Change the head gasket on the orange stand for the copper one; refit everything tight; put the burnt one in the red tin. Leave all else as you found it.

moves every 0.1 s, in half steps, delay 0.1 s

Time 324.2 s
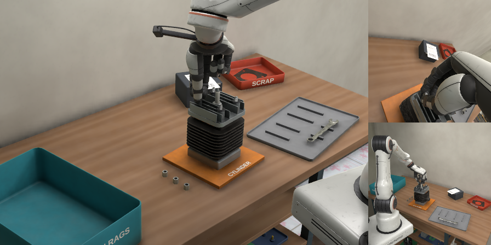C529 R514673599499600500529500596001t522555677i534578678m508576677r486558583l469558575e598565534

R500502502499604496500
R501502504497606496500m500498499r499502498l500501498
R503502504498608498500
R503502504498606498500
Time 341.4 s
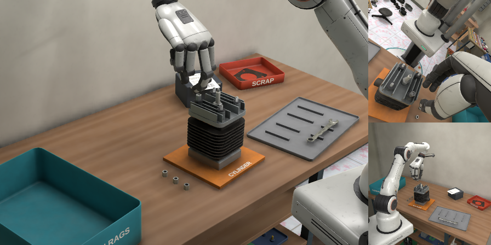C529 R507662593500600500572500431024t521545677i534590679m509591679r486557594l469555585e567588559

R464498453500462500500i500498499m500497499
R464500453502462500500
R464502455502464500500
R469508461500464500500
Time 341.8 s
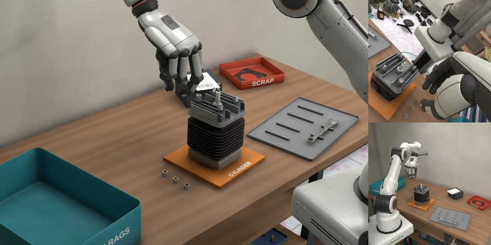C529 R499663585500600500587500451021t521545677i534588678m509588678r486557594l469555585e562590554

R476518467500464500500
R484530478500464500500
R492540487500464500500
R496550490500462502500
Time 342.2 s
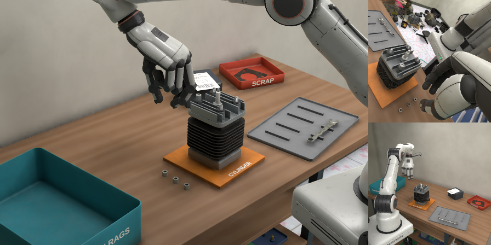C529 R494668579501600500597499477021t521545677i534588678m509588678r486557594l469555585e557592548

R499554494500464502500
R502554498500464502500
R502556500500464502500
R504556497500464502500
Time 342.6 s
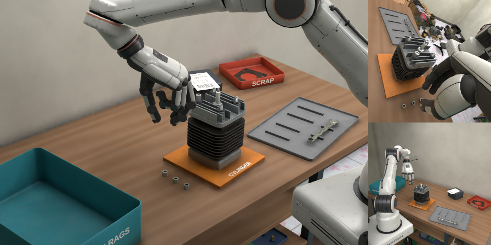C529 R493682578500600499600500508021t521545677i534588678m509588678r486557594l469555585e557591543

R504556497502464502500
R504556497502464500500
R502556500500464500500
R502554498500464502500
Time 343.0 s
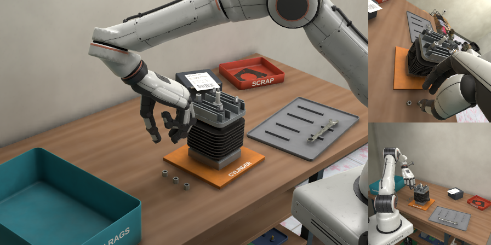C529 R493695578501600500594499535021t521545677i534588678m509588678r486557594l469555585e556591540

R504554497500464502500
R504548497500468502500
R504538499500474502500
R504528499502480502500
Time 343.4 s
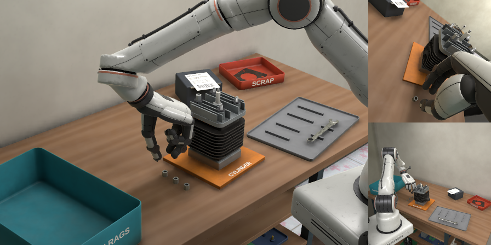C529 R494707578500600499582500557021t521545677i534588678m509588678r486557594l469555585e557590538

R502518500502488500500
R502510500500494500500
hold
hold
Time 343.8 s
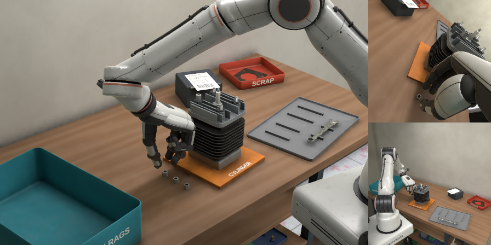C529 R494710578500600500579500562021t521545677i534588678m509588678r486557594l469555585e557590537

hold
R502504502500504500500
R501512504500510500500
R501524504500516500500
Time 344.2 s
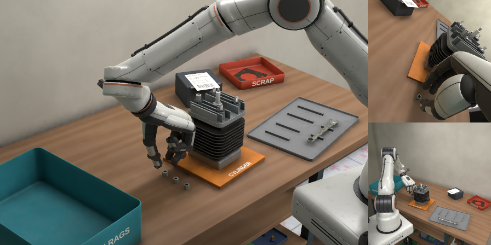C529 R494710578500600500580500560021t521545677i534588678m509588678r486557594l469555585e556590537

R499528506500518502500
R501528506500514502500
R502524502500508500500t500504499i500498500m500497500
R502518500t500506499i500496500m500495500
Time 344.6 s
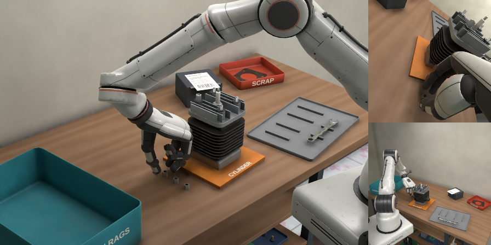C529 R493717579500600500586500551021t521545677i534588678m509588678r486557594l469555585e552595540

R502510500t500505500m500495500
R502504500500500502500t500503500i500496500m500495500
Rt500503500i500496500m500495500
R502498500t500504500i500496500m500495500
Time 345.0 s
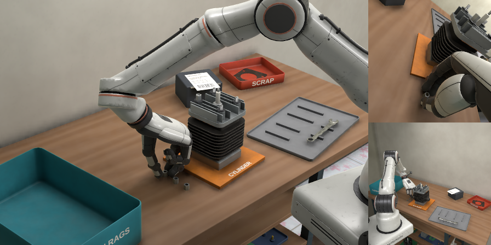C529 R493719579500600500587500550010t521551677i534584678m509582678r486557594l469555585e551597540

Rt500504500i500496500m500495500
Rt500504500i500496500m500495500
Rt500501500i500501500m500499500
Rt500504498i500499499m500498498r500500499l501501499
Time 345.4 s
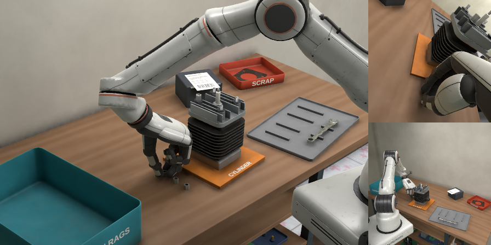C529 R493719579500600500587500550004t521553677i534580678m509577679r486557594l469555585e551597540

Rt501508497i499498499m500497498r500500496l501501497
Rt501510496i499495498m499495497l501501496
R502494500r500500496
R502488500t500508498r500500496l501501496
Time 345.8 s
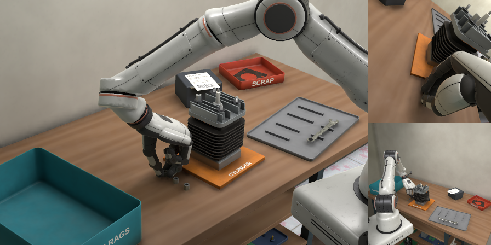C529 R493719579500600500587500550001t522556676i534580678m509577678r486557590l470556582e551597540

R502474500t500505499i499497499m500497499r500500496
R504460499500498500500t499504499m500498499r500501496l501501497
R504438497500496500500r500501496l500501497
R502418498500494500500r500501496l500501497
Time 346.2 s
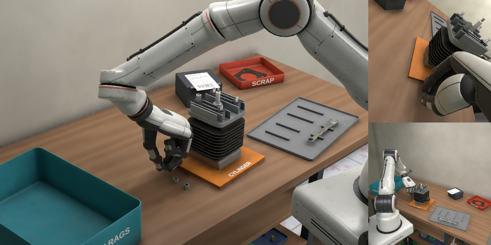C529 R493713579500600500586500551001t522555676i534580677m508577677r486557586l470557578e553594540

R502404498500494500500t500506498r500501496l500501497
R502396498500494500500t500507498i499496499m500497499l500501497
R500390498500492500500r499502498
R502390500502492498500t500507498r499502498l500501498
